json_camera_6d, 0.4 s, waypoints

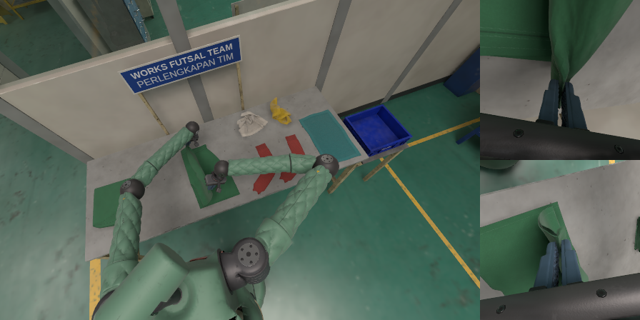R -173 162 1220, -40 56 72, -86 5 -51, 6. L -377 -116 1494, -37 41 83, -86 18 -47, 6. Base. Camera 2160, -9 -46 -88
{"right": {"position": [-0.173, 0.162, 1.220], "rotation": [0.320, 0.825, -0.465, -0.859, 0.046, -0.510], "gripper": 0.006}, "left": {"position": [-0.377, -0.116, 1.494], "rotation": [0.346, 0.893, -0.289, -0.864, 0.183, -0.470], "gripper": 0.006}, "base": [0.000, 0.000, 0.000]}

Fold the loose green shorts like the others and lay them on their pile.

{"right": {"position": [-0.133, 0.162, 1.247], "rotation": [0.321, 0.825, -0.466, -0.838, 0.017, -0.545], "gripper": 0.007}, "left": {"position": [-0.356, -0.116, 1.509], "rotation": [0.341, 0.898, -0.276, -0.851, 0.171, -0.496], "gripper": 0.007}, "base": [0.000, 0.000, 0.000]}
